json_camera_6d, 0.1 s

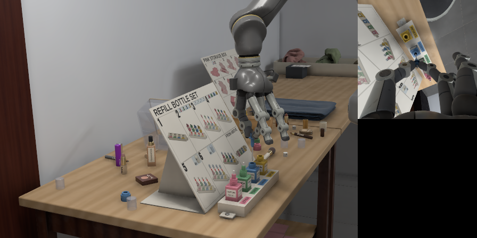R 202 32 1397, 7 98 18, 53 12 -84, 5, tips 0 -16 176, 30 95 176, 0 12 178, -30 99 175. Base. Camera 543, -3 -97 -24
{"arm": {"position": [0.202, 0.032, 1.397], "rotation": [0.846, -0.155, 0.510, 0.528, 0.116, -0.841], "gripper": 0.005, "thumb": [0.000, -0.016, 0.176], "index": [0.030, 0.095, 0.176], "middle": [0.000, 0.012, 0.178], "ring": [-0.030, 0.099, 0.175]}, "base": [0.000, 0.000, 0.000]}

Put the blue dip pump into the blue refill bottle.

{"arm": {"position": [0.203, 0.046, 1.401], "rotation": [0.846, -0.155, 0.510, 0.528, 0.113, -0.842], "gripper": 0.000, "thumb": [0.000, -0.006, 0.172], "index": [0.030, 0.095, 0.177], "middle": [0.000, -0.004, 0.171], "ring": [-0.030, 0.099, 0.175]}, "base": [0.000, 0.000, 0.000]}
